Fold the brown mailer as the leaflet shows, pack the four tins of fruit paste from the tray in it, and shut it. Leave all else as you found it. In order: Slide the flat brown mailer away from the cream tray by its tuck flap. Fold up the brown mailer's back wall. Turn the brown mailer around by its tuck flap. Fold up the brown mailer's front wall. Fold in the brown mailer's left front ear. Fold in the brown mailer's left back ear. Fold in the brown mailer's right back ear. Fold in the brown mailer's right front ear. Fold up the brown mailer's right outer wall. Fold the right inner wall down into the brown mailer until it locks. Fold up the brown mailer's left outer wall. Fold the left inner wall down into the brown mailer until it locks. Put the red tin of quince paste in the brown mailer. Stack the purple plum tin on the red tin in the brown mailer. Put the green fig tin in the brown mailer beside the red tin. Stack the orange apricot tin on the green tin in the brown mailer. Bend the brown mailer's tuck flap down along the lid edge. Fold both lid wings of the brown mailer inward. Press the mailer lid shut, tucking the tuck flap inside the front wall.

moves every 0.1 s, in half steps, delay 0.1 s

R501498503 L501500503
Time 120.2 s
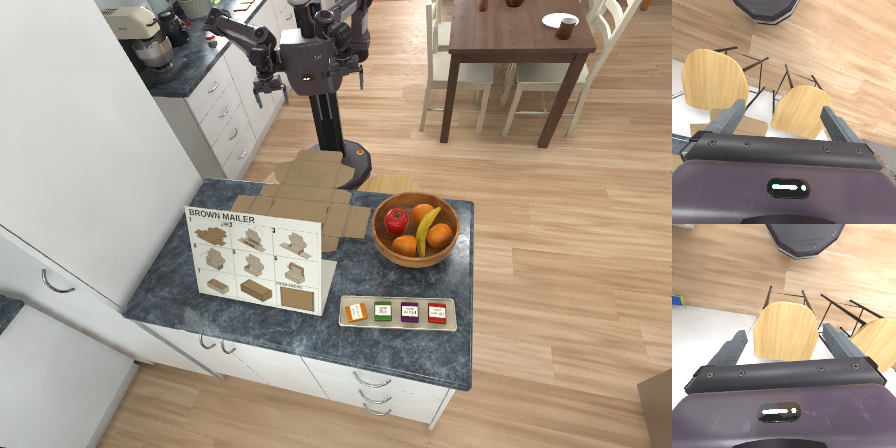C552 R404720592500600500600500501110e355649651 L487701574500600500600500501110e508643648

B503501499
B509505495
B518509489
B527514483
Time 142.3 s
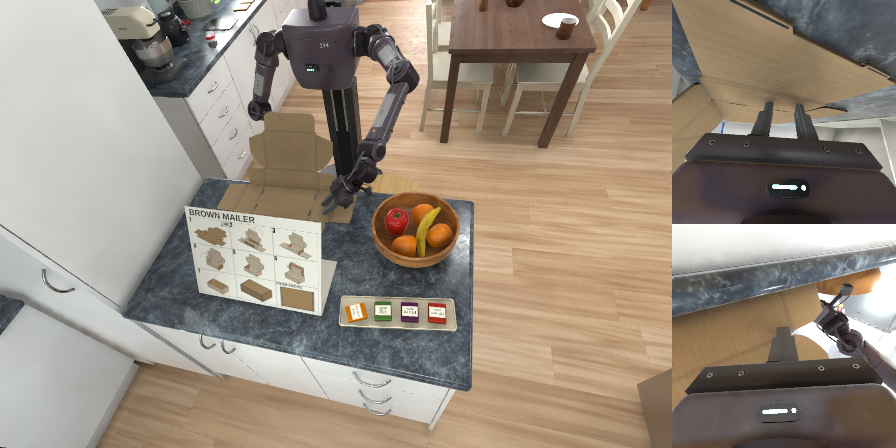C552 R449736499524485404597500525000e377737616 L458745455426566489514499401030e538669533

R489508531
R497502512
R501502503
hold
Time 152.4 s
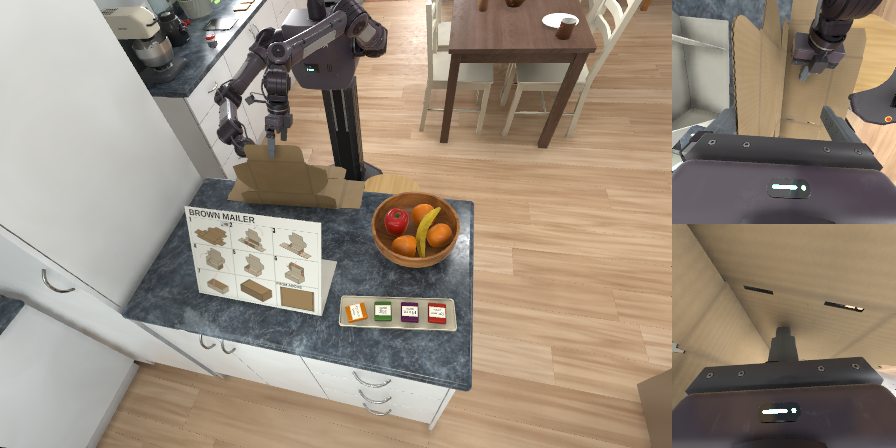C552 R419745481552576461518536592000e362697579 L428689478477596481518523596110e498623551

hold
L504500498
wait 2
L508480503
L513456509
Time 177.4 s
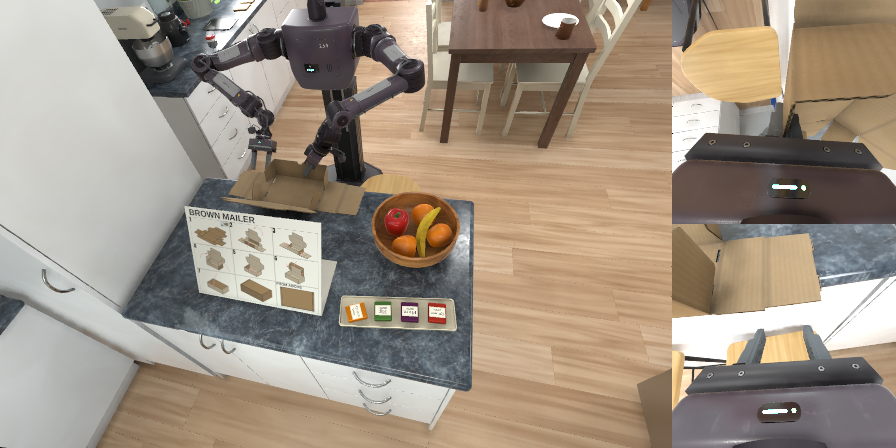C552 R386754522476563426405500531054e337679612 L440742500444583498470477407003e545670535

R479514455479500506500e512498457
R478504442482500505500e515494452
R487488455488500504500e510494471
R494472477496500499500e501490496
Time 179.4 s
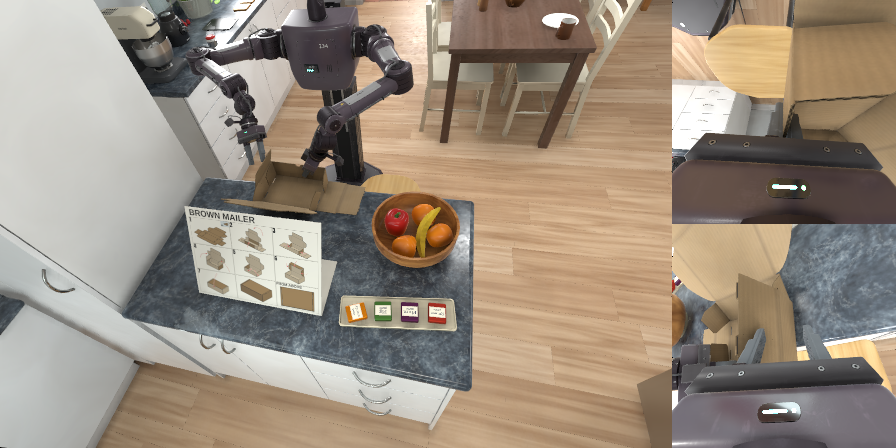C552 R400720496509573433412537529054e344663595 L439741499450585516470500405003e535668532

R515516452522496524500
R504514455523496527500
R500510464519498522500
R497508476513500516500
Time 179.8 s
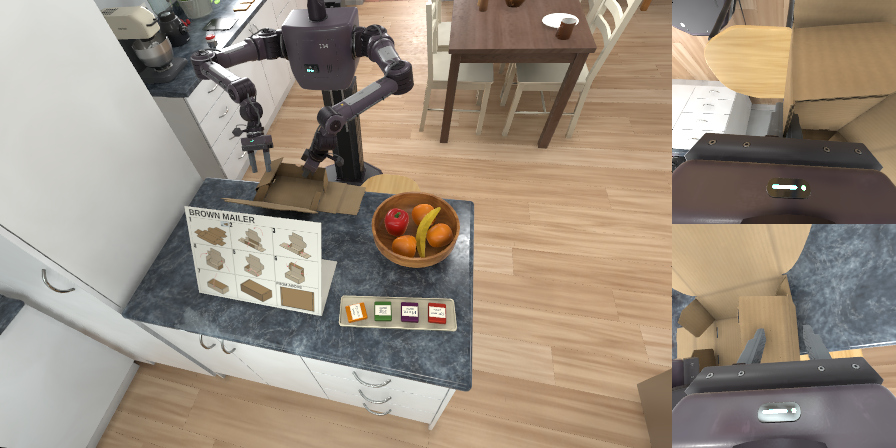C552 R403723486498584446406517529054e357659578 L439741499450585516470500405003e535668532

R496506488508500510500
hold
R495506497
hold
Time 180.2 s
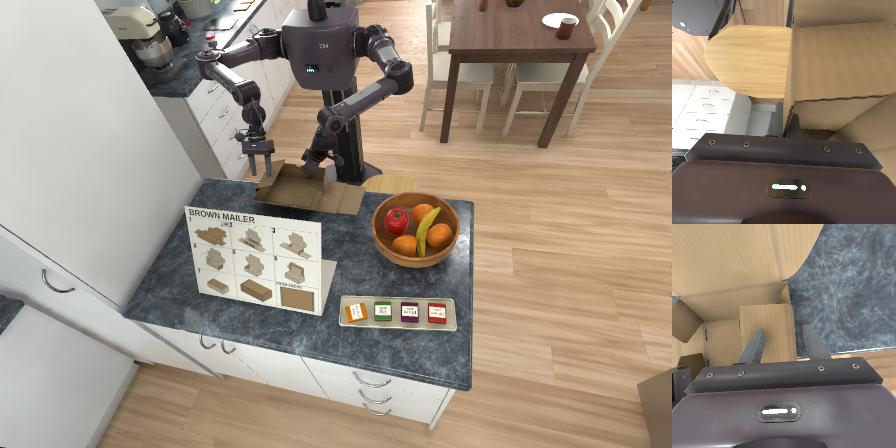C552 R403723484494586450405510529054e360658575 L439741499449585516470500404003e535668532

R496506499
hold
R496506499
R496504492499500502500 L499500502501500498500
R494504484499496502500 L495500497501496498540
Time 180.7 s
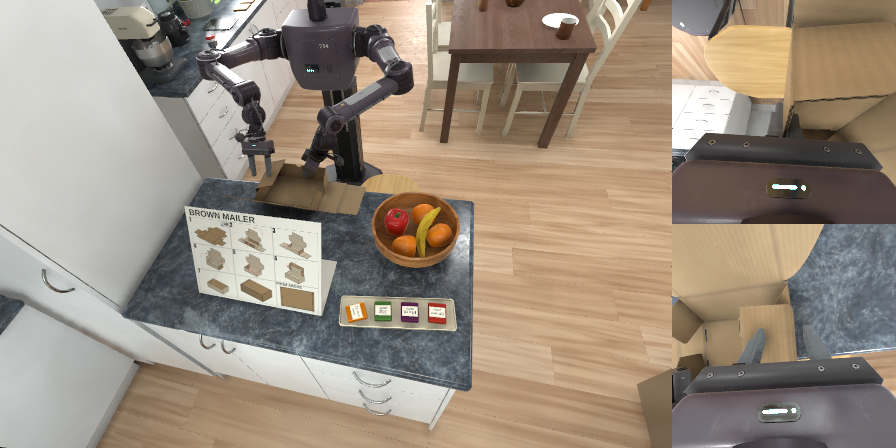C552 R403723483494586450405510529054e360658575 L439741499449585516471500404003e535668532

R492506476500492500500 L491502492500494500540
R491506470500490500500 L489502488500492500540
R492504473499492502500 L489500491503492499540
R495506482499496502500 L494500494503496499540
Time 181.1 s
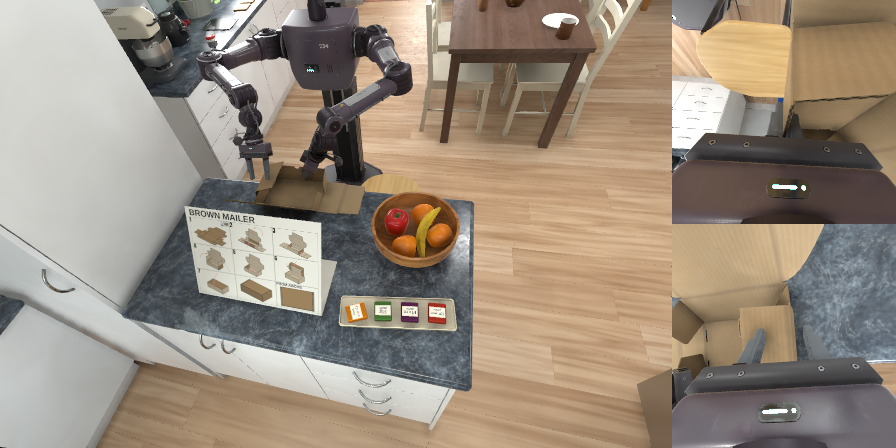C552 R402723478498586449403511523054e362658574 L437741496449585512477500403008e533669532

R497504493501498503500 L499494494500498500540
L506488499500500500540
R498504503 L521466497500500500540
L534444492498500499540
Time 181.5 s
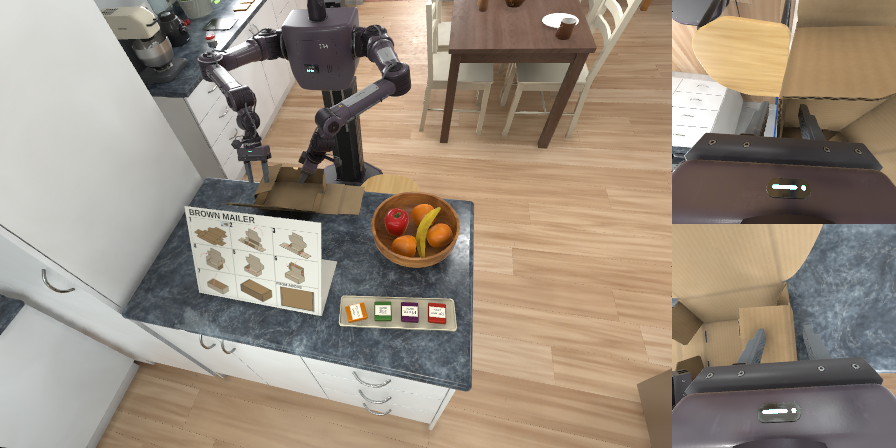C552 R401723476498586449403510522054e363658573 L438740495449585513478501402043e534668532

L544428484498500496540e517454507
L549426473498500489540
L552438451494500477540
L546458434489500466528
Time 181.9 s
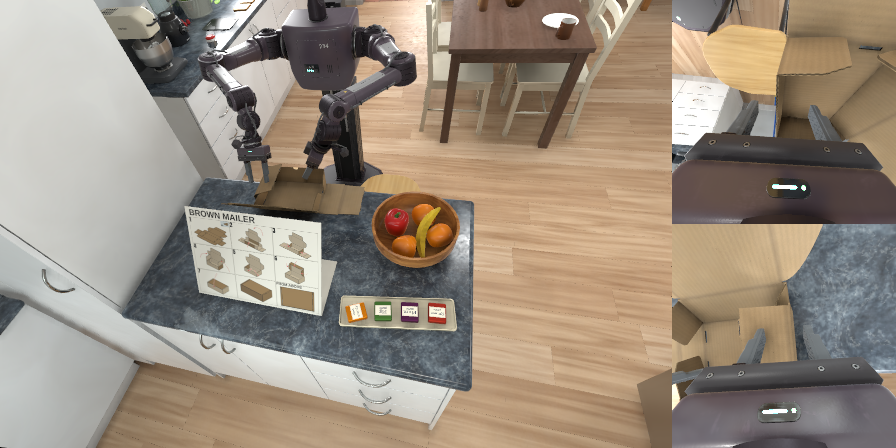C552 R401723476498586449403510522054e363658573 L448725490454588510479500402083e534656533

L541480424489498462500e387438504
L536498423489498462500e367460508
L524500442489498473500e395488507
L514500468493500486500
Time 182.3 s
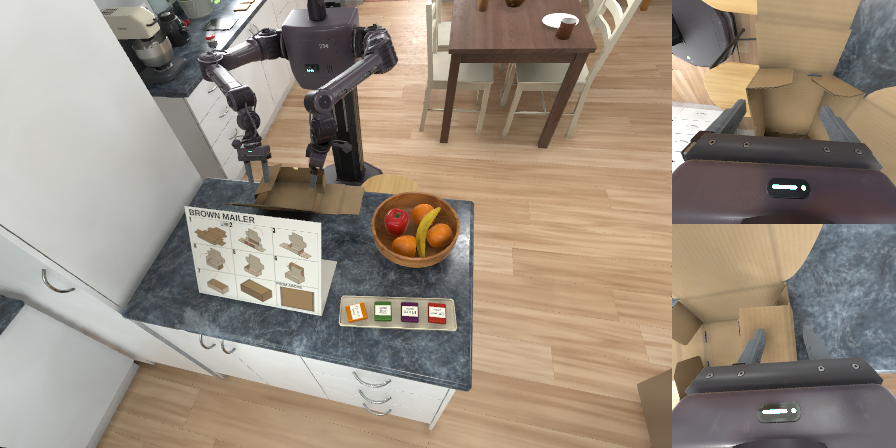C552 R401723476498586449403510522054e363658573 L456722473479598504479499402108e513647534

L509500489497500493500
L504500501
hold
hold
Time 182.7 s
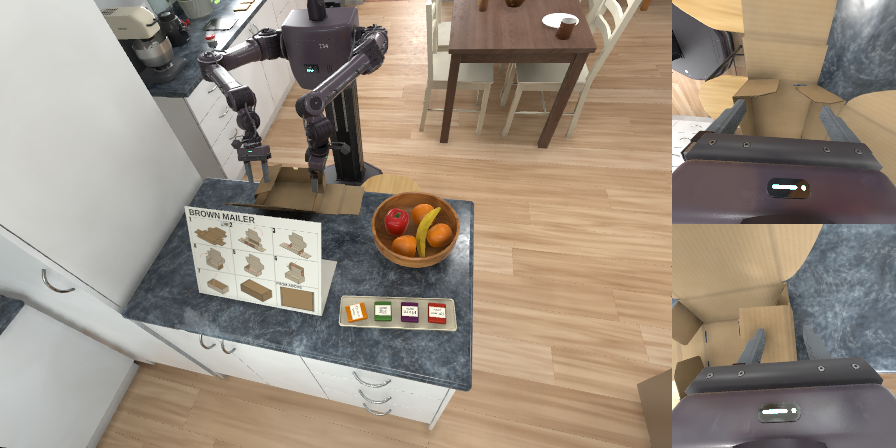C552 R401723476498586449403510522054e363658573 L458721470483598502479498402108e509647535

hold
hold
L501502506
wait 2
L502500504
L501504498497500501500
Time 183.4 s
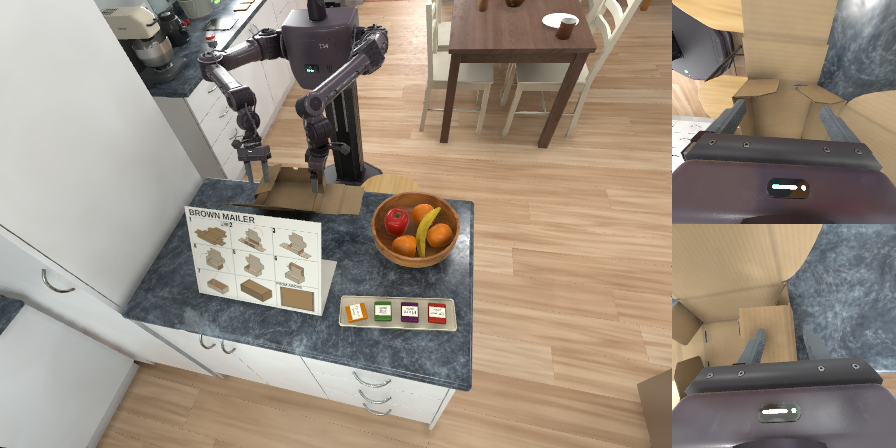C552 R401723476498586449403510522054e363658573 L457722471483598502479498402108e509648535

L500510493494500501500
L498516489494500501500
L496520485493500503500
L498524489494500501500
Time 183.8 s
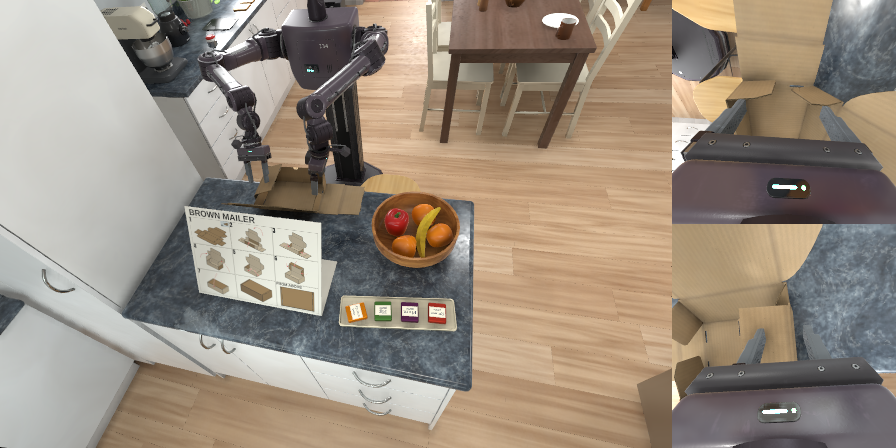C552 R401723476498586449403510522054e363658573 L457725468482598498479495402108e509650534

L499524497494500501494
L501516506
L502514511497500501480
L502516516
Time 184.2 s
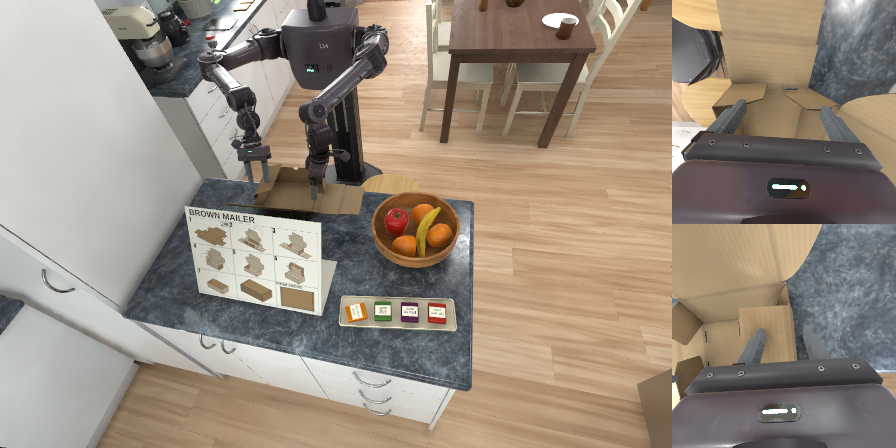C552 R401723476498586449403510522054e363658573 L456727467481598495480491402107e512651533

L501516517497500501468
L498516518
L497516515503500499477
L494514516508500498500
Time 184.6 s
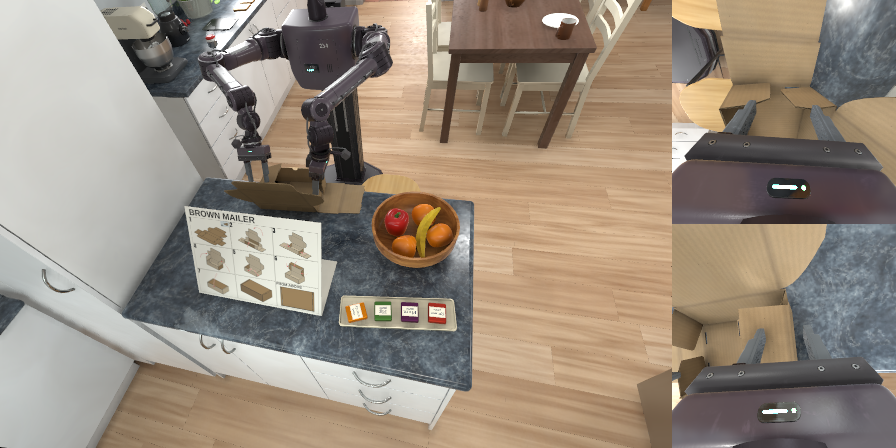C552 R401723476498586449403510522054e363658573 L456728469481598492480489403068e516651533

L494514516509500497490
L493518517512502496500
L493514514514502497500
L495514511511500498500
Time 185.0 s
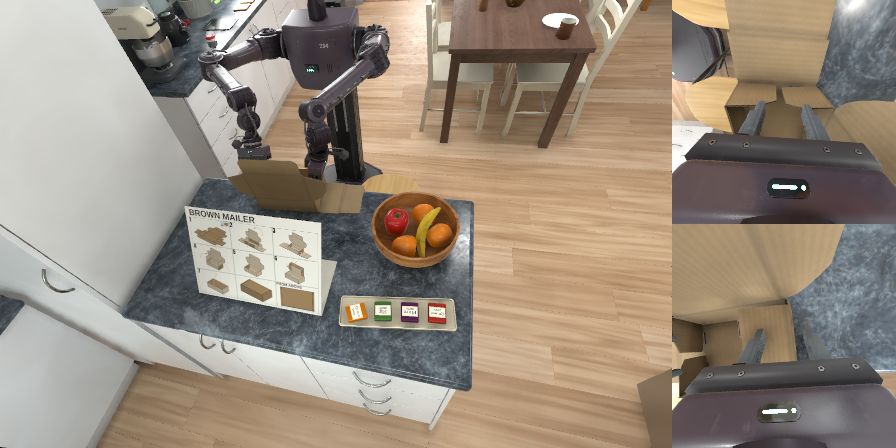C552 R401723476498586449403510522054e363658573 L455729471482598499479495402052e510652533

L496514509508500498500
hold
L501514506
hold
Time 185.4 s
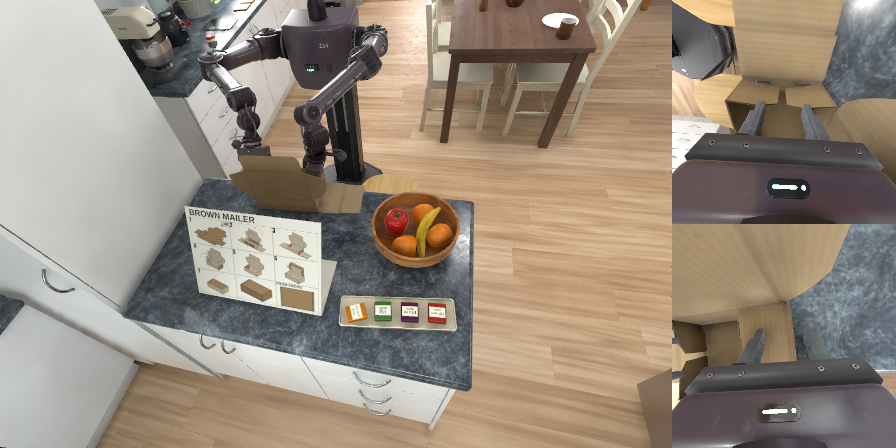C552 R401724476498586449403510522054e363658573 L454729472483598503480499402052e507652534

hold
R505512496503498507500
R510524492503496514500
R509540489504496519500
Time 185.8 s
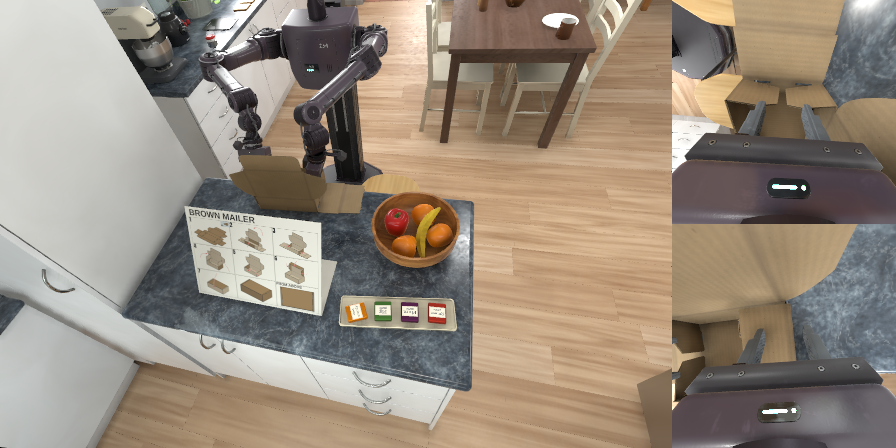C552 R402726475494586450402505520054e365659571 L454729472483598503480499402052e506652534

R506550492506496523500
R496550495505498525500
R488546499503500521460
R483532503504500512460
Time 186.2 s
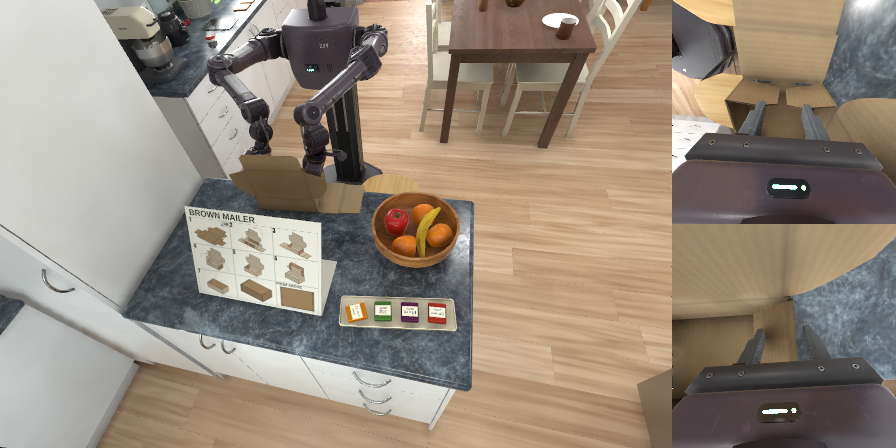C552 R402736474481586453402488519054e372661566 L454729472482598503480499402052e506652534

R483514503501500506460
R489504502
hold
R497498501501500498461
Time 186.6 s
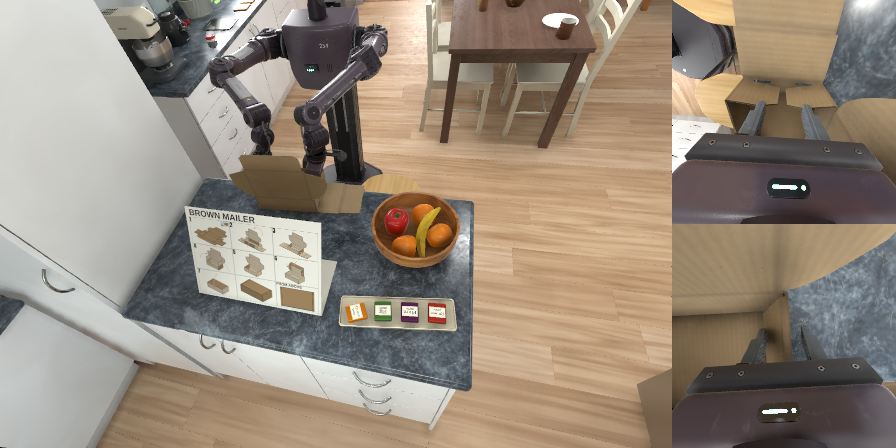C552 R400738475479586453403487518034e372662566 L454729472482598503479499402052e507652534

R496498502501498496500
R496500502500496493500
R499506502500494493500
R502498501499494494500
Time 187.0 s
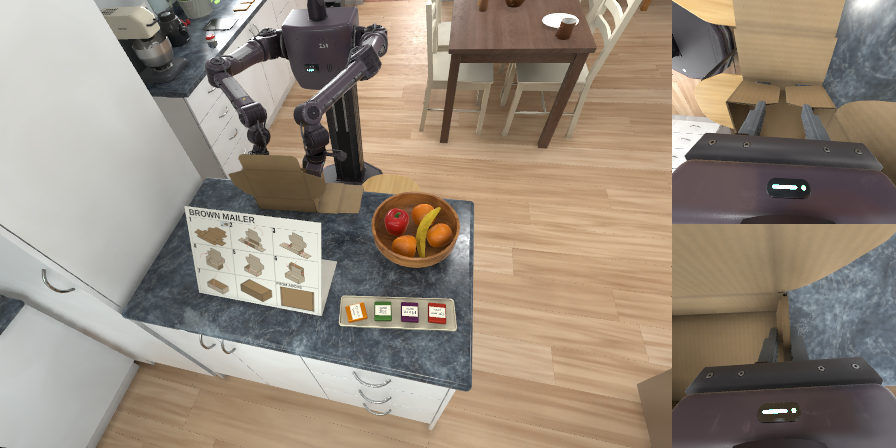C552 R399738475487587452401494515010e368662569 L454729472483598503480499402052e507652534

R504498501498494496500
hold
R504498501500498500497
R503498502500498500506
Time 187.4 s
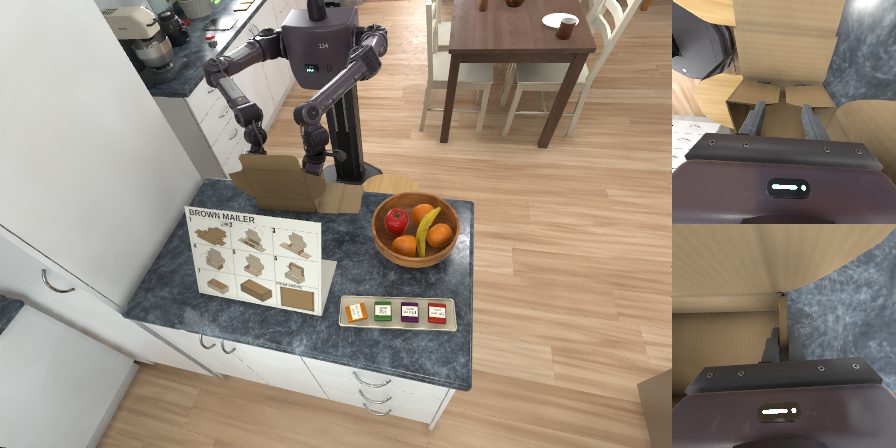C552 R399738475490586451401497514010e366663570 L454729472483598503480499402052e507652534

hold
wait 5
R504506501502498501500
R504514501501500503500
R503528502501502503500
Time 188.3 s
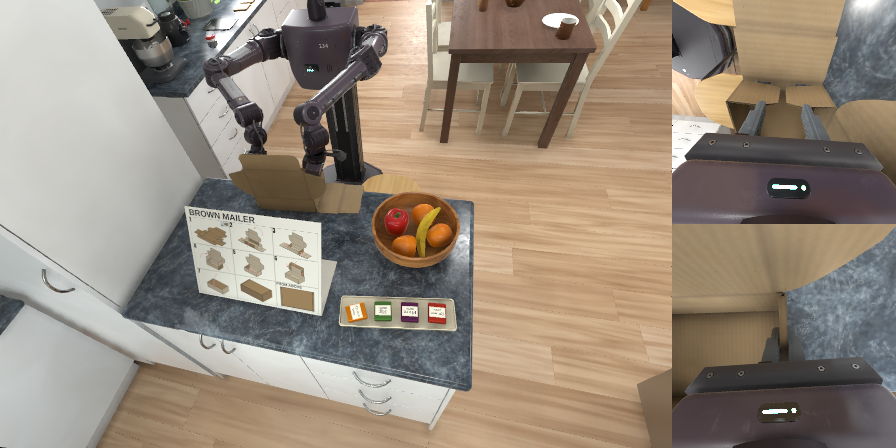C552 R399738475490586451401496514010e366663569 L454729472483598503480499402052e507652534

R503542502502504504500
R503552502504504505500
R503552502506504506500
R503544502504504508500
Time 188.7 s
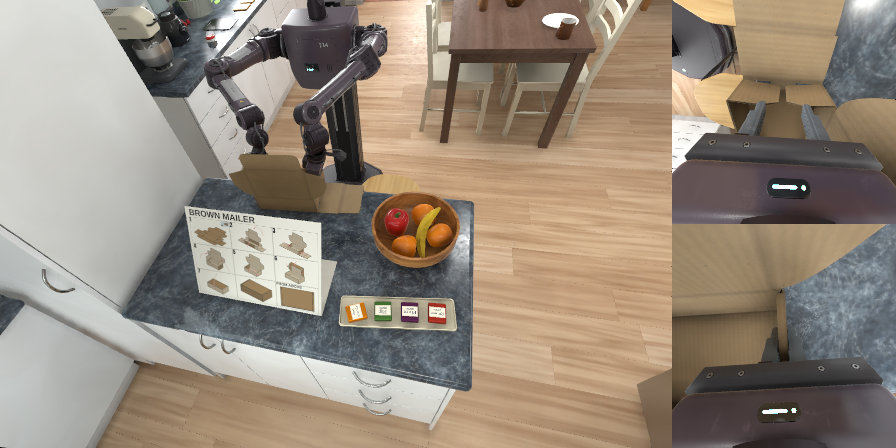C552 R399741475489586450402497517010e367665569 L454729472483598503480499402052e506653534

hold
hold
hold
hold
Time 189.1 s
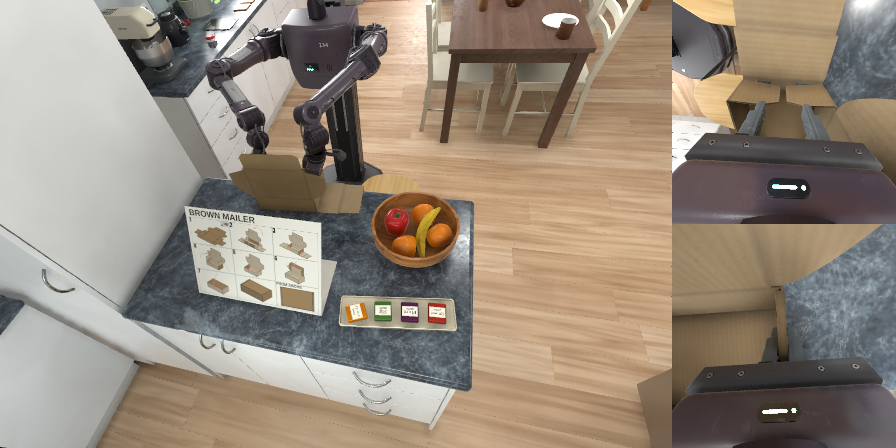C552 R399742475489587452402497518010e368665568 L454729472483598502480499402052e506653534

R504530501499502504500
R504522501499502502500
R504512501498502499500
R504506501497502498500e497498501
R506504499
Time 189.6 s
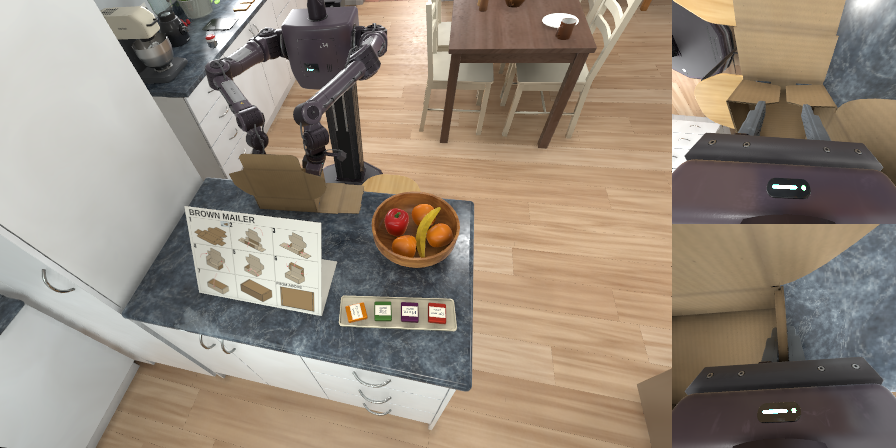C552 R399742475490587452402499518009e367665569 L454729472483598503480499402052e506653534

hold
hold
R506502499496500499490 L508498503
L511484502501502498503
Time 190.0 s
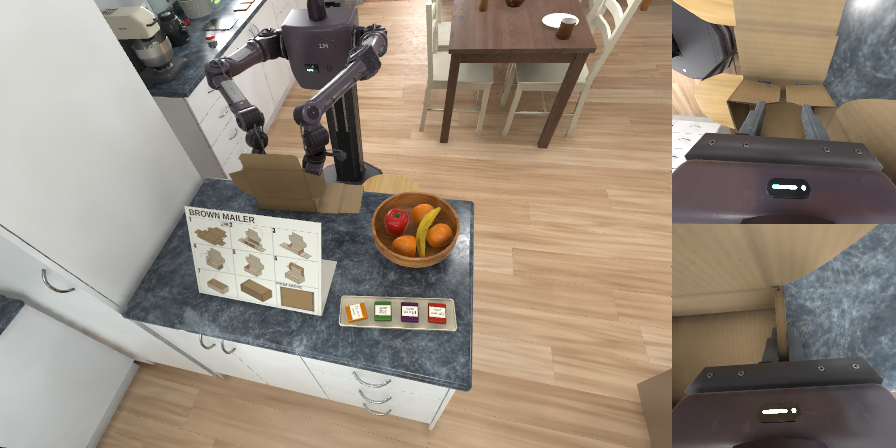C552 R400742475491587452402500518009e367665569 L454729472483599503479500402052e506652534

R503500499 L521468504495508497500
R501498503497502501500 L537460510488518492500
L555472515482530488500
R503498507 L567488515475540483500
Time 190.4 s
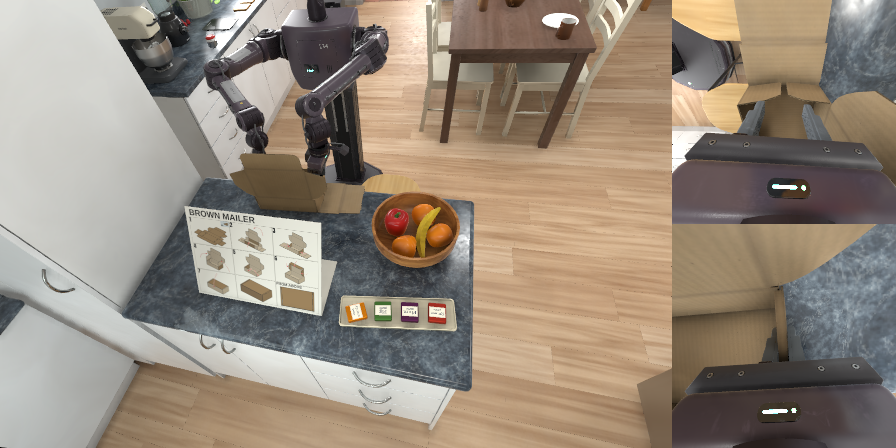C552 R400742474491587451402500518009e366664569 L461723473489599497466493406055e515645535

R504500512 L572496519473546482500e575464514
R504500515497498501500 L568500521473548482500e567466518
R503500517 L554510534472546481500
R503500517500496500500 L544522546472546481500
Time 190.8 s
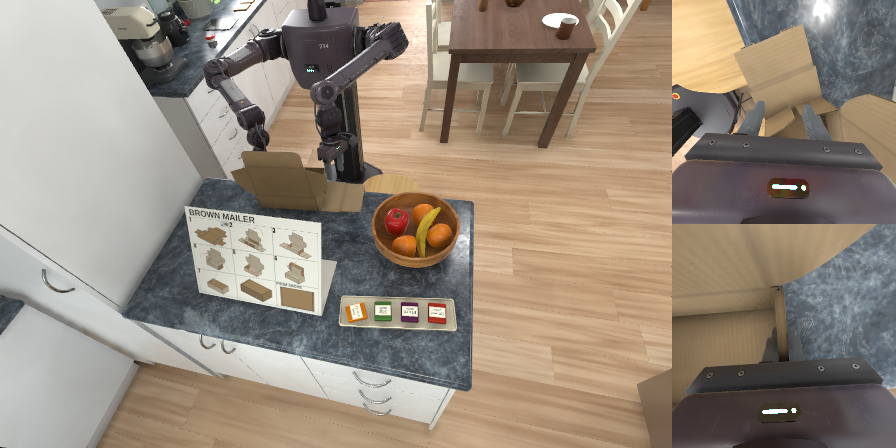C552 R401742477491587451402500518009e365664571 L475723478499598478434483426055e532638539

R504500512 L537530553472546481500
R502500508 L535534556472546481500
L533536558474546481500e554520509
L533536558474546481500e560542504
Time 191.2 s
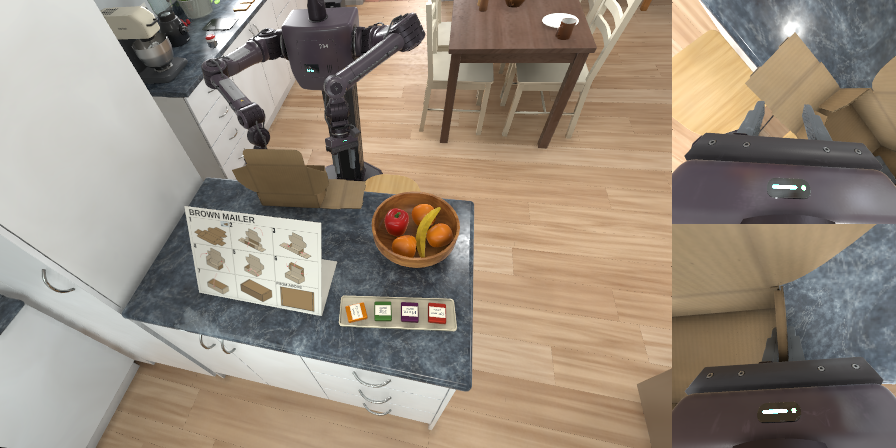C552 R401742479492587451401500517009e364664571 L483730490501591458411482458055e546638543

L531536554472546481500e557546504
L527538549472548481500e552548505
L517550540472546481500e547560502
L503560528472544484500e539576499
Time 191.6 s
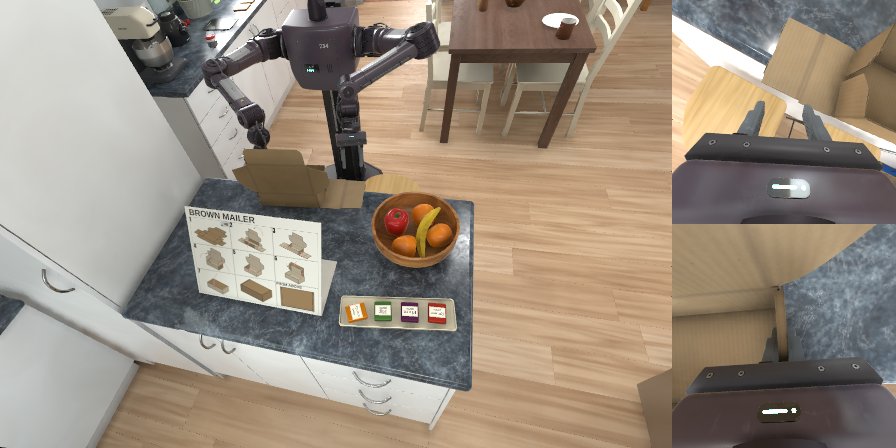C552 R401742479492587451401500517009e364664571 L488741501494579439400492500055e558649545

L495558511472534488500e535580502
L495550497471522493500e531568508
L493544488471514497500e523552508
L493538471470508502500e497520493
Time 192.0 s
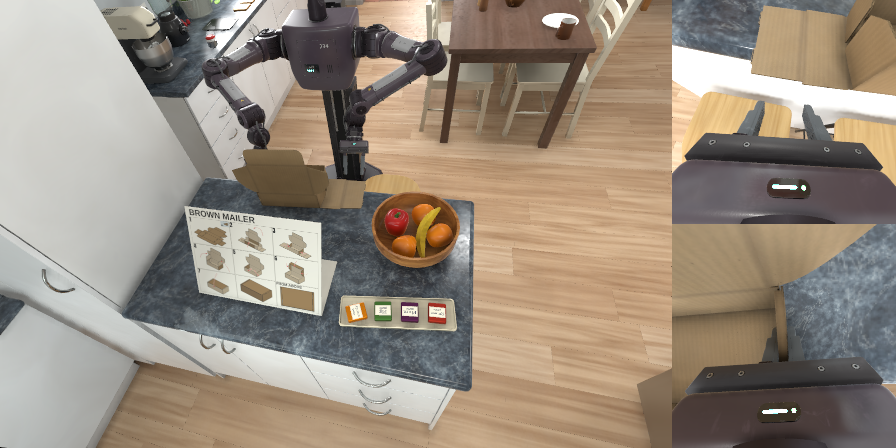C552 R401742479492587451401500517009e364664571 L487752500487567427401499516055e564664546

L493532452469502503500
L489518440473500504500e450494467
L486508438481500504500e463510476
L491502456488502504500e483516489
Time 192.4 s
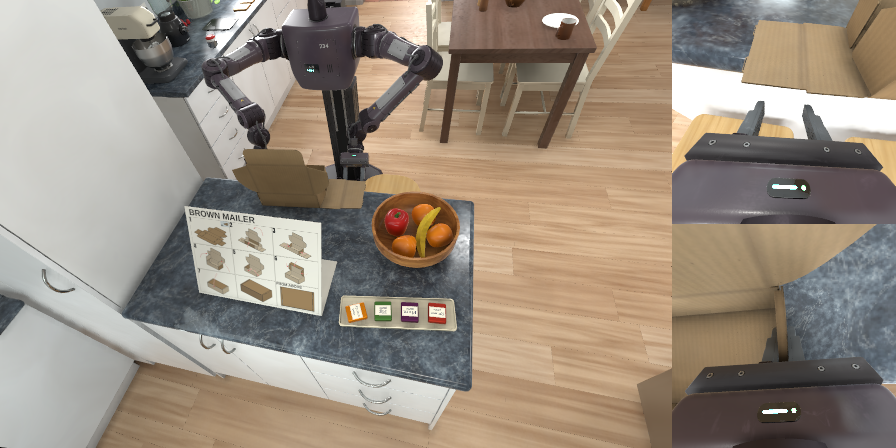C552 R401742479492587451401500517009e364664571 L485757489486552416401500516055e557664541

L496500481e494514498
L499498494e500508500
hold
hold
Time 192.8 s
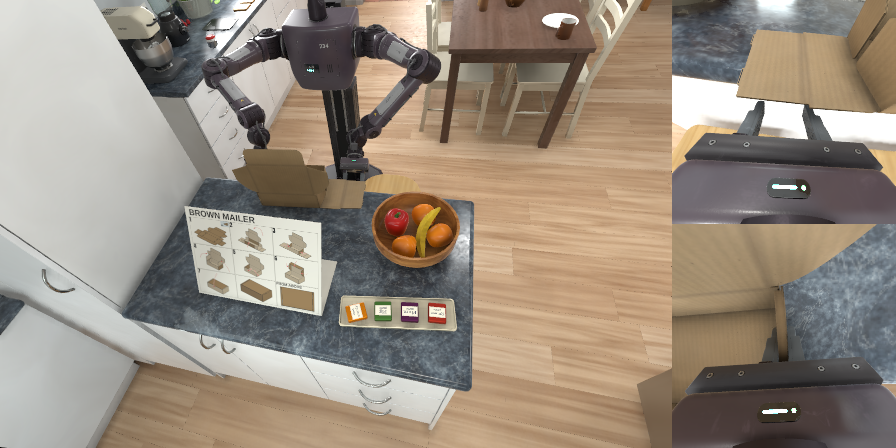C552 R401742479492587451401500517009e364664571 L485757486485550415401500517055e557666541

hold
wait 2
L497496501
hold
hold
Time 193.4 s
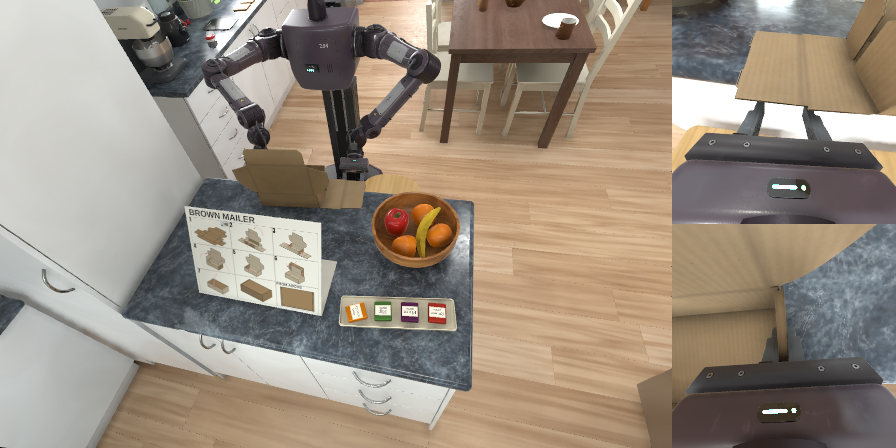C552 R401742479492587451401500517009e364664571 L485757485485550415402500517055e557666541

L500492500
L501482498e521510512
L504466498503500502500e546516528
L507454497509500504500e559520541
